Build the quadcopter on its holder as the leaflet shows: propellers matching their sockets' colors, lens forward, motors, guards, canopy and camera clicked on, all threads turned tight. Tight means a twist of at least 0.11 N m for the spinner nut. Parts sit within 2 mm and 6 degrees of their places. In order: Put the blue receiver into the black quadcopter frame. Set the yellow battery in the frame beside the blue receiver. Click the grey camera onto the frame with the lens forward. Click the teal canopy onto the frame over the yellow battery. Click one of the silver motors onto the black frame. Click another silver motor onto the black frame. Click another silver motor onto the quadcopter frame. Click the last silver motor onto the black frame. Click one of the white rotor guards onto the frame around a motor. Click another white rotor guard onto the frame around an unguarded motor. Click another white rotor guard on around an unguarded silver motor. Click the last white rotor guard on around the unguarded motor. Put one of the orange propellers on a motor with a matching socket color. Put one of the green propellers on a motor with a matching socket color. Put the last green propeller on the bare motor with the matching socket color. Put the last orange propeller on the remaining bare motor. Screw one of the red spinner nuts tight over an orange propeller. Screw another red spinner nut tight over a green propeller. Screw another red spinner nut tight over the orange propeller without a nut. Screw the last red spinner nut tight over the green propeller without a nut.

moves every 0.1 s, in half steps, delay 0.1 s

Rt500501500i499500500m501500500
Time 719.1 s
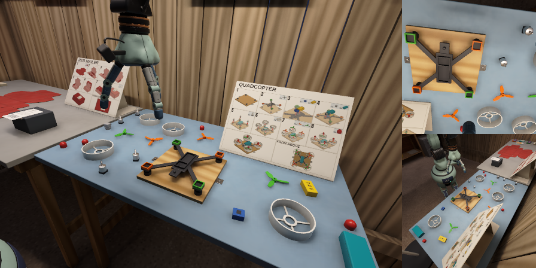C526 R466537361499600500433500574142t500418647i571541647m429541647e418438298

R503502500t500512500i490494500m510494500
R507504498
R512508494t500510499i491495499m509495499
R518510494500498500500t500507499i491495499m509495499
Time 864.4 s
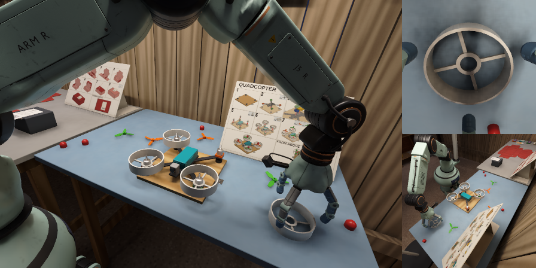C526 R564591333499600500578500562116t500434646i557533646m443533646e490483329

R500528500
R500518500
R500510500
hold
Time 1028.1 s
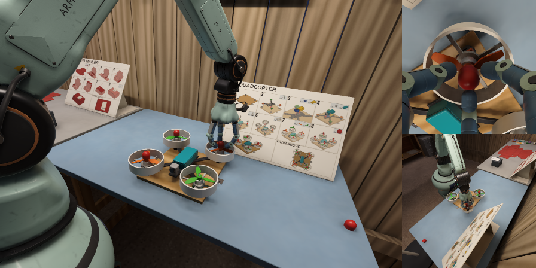C526 R523579393500600500513500401031t500476646i520511646m480512646e471457354

R500500500500392500500
R500500500500394500500
R500500500498396499500
R500500500498394499500
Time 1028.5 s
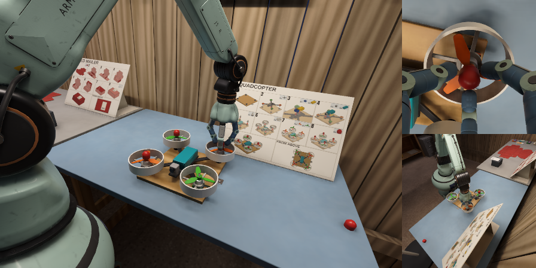C526 R523579393500600500581500441030t500477646i520511646m480512646e471457354

R500500500499394502500
R500500500499394502500
R500500500500392500500
R500500500500394500500
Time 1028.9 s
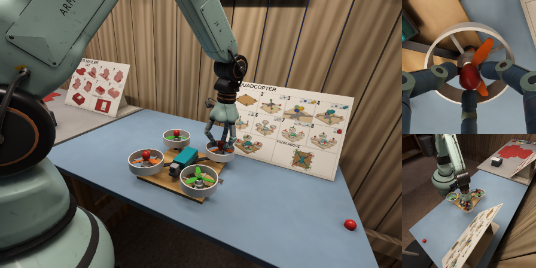C526 R523579393500600500598500518030t500477646i520511646m480512646e471457354

R500500500500394500500
R502500501498394499500
R500500500498394499500
R500500500500394500500
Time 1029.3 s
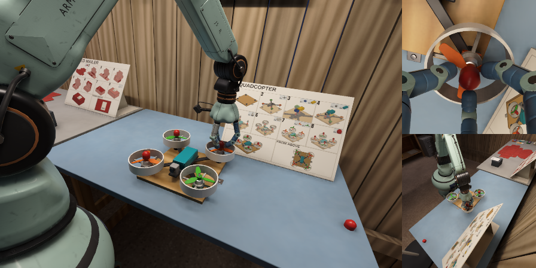C526 R523579393500600500555500584030t500477646i520511646m480512646e471457354

R500500500500394500500
R500500500498394499500
R500500500498394499500
R500500500500392500500
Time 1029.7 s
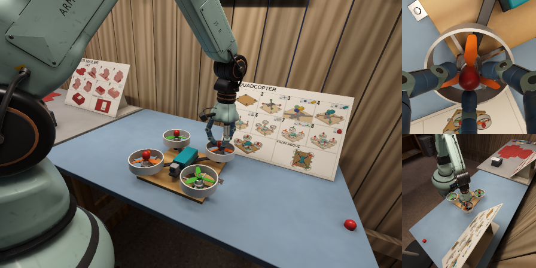C526 R523579393500600500478500597030t500477646i520511646m480512646e471457354

R500500500499392502500
R500500500498394499500
R500500500498396499500
R500500500500394500500
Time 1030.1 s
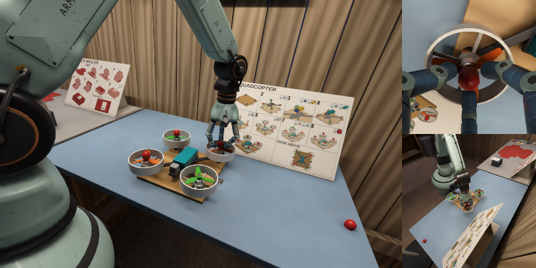C526 R523579393500600500414500551030t500477646i520511646m480512646e471457354

R500500500500394500500
R500500500498400499500
R500500500500424500500
R500500500500450500500
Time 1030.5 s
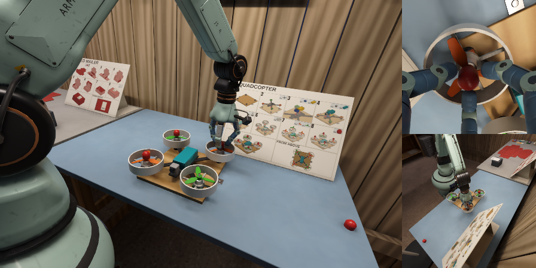C526 R523579393500600500403500477030t500477646i520511646m480512646e471457354

R500500500500470500500
R500500500500486500500
hold
hold
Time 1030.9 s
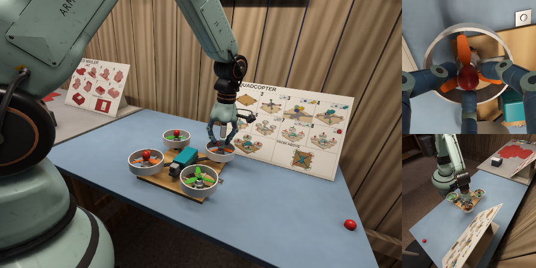C526 R523579393500600500409500459030t500477646i520511646m480512646e471457354

Rt500504500i496498500m504498500
hold
Rt500504500i496498500m504497500
R500498500500502500500t500504500i496498500m504497500
R500498500500504500500t500499500i496498500m500499500
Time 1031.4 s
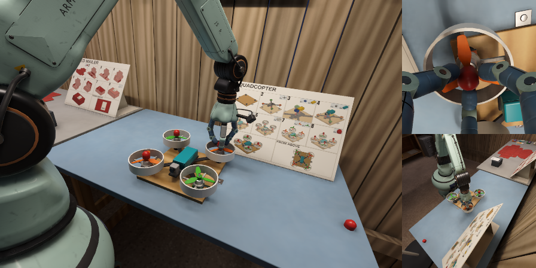C526 R523579393500600500409500459023t500480647i517510647m483510647e471457354

R503500500500506500500t500501500i499500500m501499500
R503500500500514500500t500505498i495497497m506496497
R500502500500526500500t500508497i491495495m510494495
R500502500500560500500
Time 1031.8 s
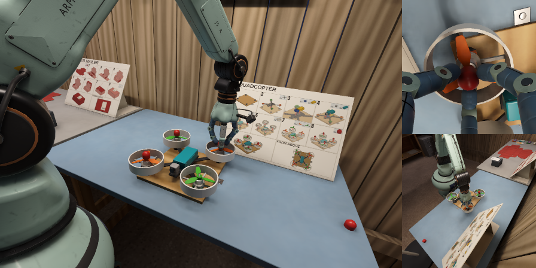C526 R523579393500600500407500464021t500481647i515509647m484510647e471457354

R500502500500592500500
R500502500500606500500t500507497i491496496
R500502500500610500500t500508497i490495495m510492495
R500502500500608500500t500509496i488494494m511491494
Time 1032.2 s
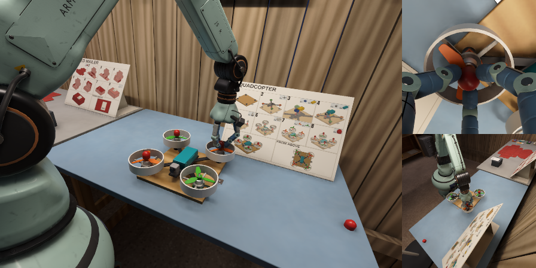C526 R523579393500600500403500524019t500482646i515508646m485510646e471457355

R500502500502608501500
R500502500502608501500
R501500498500608500500
R500500500500608500500
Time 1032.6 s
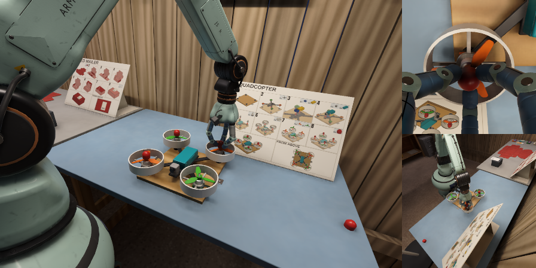C526 R523579393500600500452500588019t500483646i515508646m485510646e471457355

R500502500500608500500
R501502498500608500500
R501500498500608500500
R501500498502608501500i488495494m511490493
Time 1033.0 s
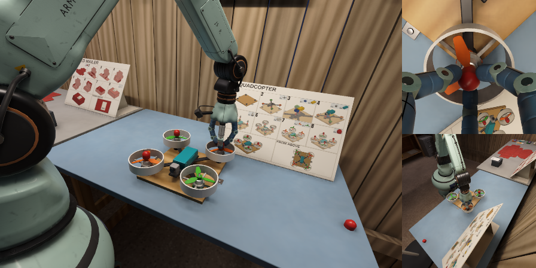C526 R523579393500600500532500595019t500483646i515508646m485510646e471458355

R501502498503608500500
R500502497500608500500
R498500499500610500500
R500502500500610500500
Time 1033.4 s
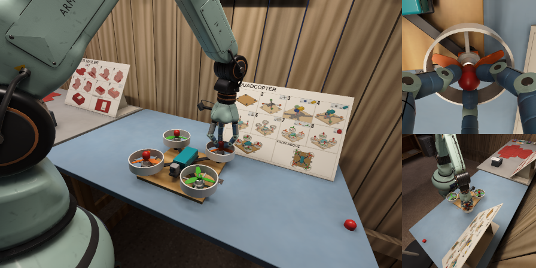C526 R523579393500600500591500542019t500483646i515508646m486510646e471458355

R500500497500610500500i487495494m510490494
R498500499500608500500
R498502499500608500500
R500500497503608500500
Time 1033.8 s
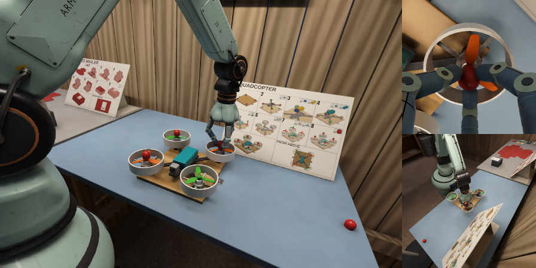C526 R523579393500600500592500460019t500483646i515508646m485510646e471458355

R500500497501608498500
R498502499500608500500
R500502500502608501500
R500500500502608501500
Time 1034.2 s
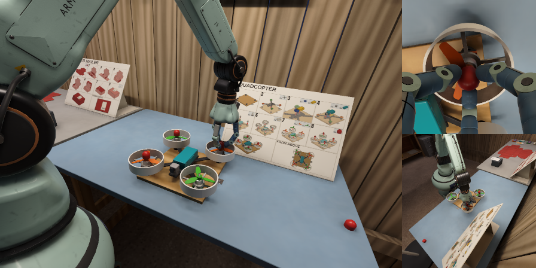C526 R523579393500600500534500406019t500482646i515508646m485509646e471457355

R498500499500608500500
R500502500500608500500
R500500500500600500500
R500500500500564500500
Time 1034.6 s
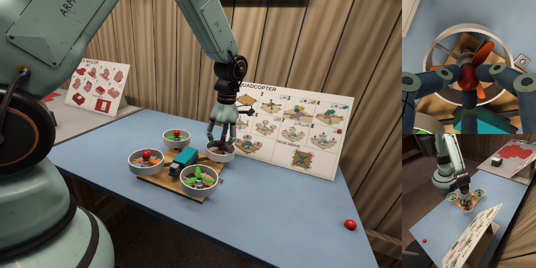C526 R523579393500600500454500411019t500482646i514508646m485509646e471457355

R500502500500522500500
hold
hold
R500500500t500505498i494498497m506495497
R500500500500496500500t500501500i499500500m501500500
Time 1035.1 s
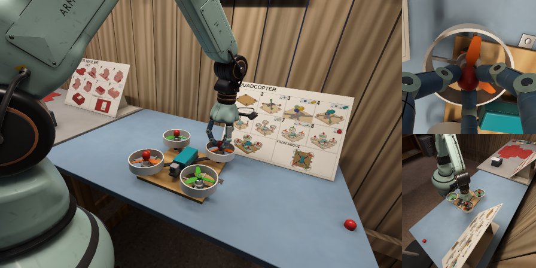C526 R523579393500600500431500428019t500482646i514508646m485509646e471457355

R500500500500492500500t500498500i502501500m498501500
R500500500500482500500t500496500i503502500m497502500
R499500502500448500500
R499500502500414500500i502501500
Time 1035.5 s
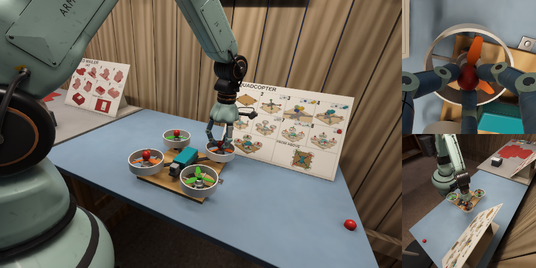C526 R523579393500600500436500423024t500480646i516510646m483510647e471457354

R500500500498398499500i502501500m498501500
R501500498498394499500i502501500
R500500500500392500500t500499500m499500500
R500500500499394502500
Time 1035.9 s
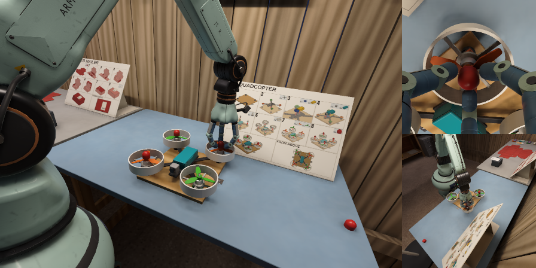C526 R523579393500600500504500400028t500478646i519511646m481512647e471457355

R500500500500394500500
R500500500500394500500
R500498500498394499500
R500500500498394499500
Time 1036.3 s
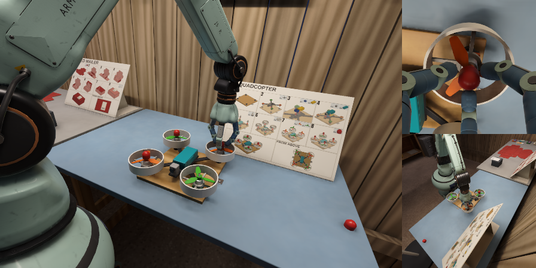C526 R523579393500600500575500434030t500477646i520511646m480511647e471457355

R500500500500394500500
R500500500499394502500
R500500500499394502500
R502500501500394500500
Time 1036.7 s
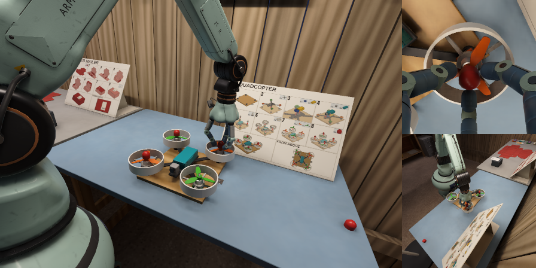C526 R523579393500600500600500508030t500477646i520511646m480511647e471457355

R502500501500394500500
R500500500498392499500
R500500500498394499500
R500500500500394500500
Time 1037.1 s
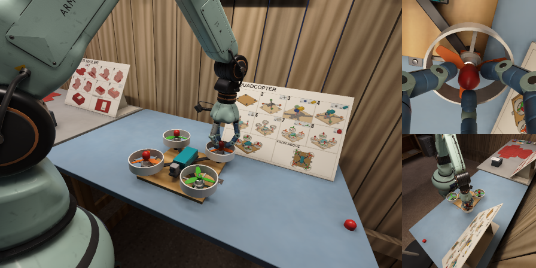C526 R523579393500600500563500578030t500477646i520511646m480511647e471457355

R500500500500394500500
R500500500500394500500
R500500500498394499500
R500500500498394499500
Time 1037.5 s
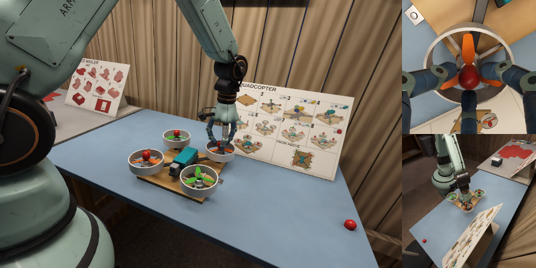C526 R523579393500600500487500599030t500477646i520511646m480511647e471457354

R500500500498394499500
R500500500500394500500
R498500499499396502500
R500500500498394499500
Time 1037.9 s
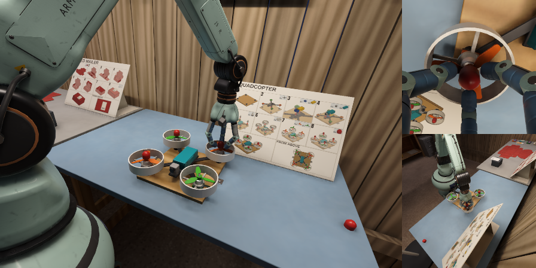C526 R523579393500600500420500559030t500477646i520511646m480511647e471457354

R500500500498392499500
R500500500500398500500
R500500500500424500500
R500500500500450500500
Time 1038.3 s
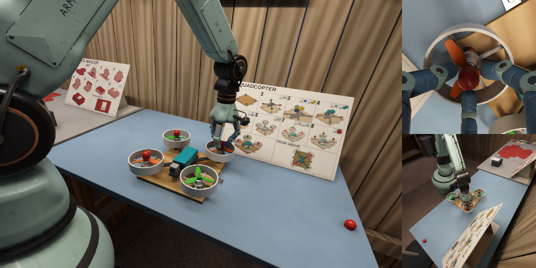C526 R523579393500600500401500484030t500477646i520511646m480511647e471457355

R500500500500472500500
R500500500500486500500
hold
hold
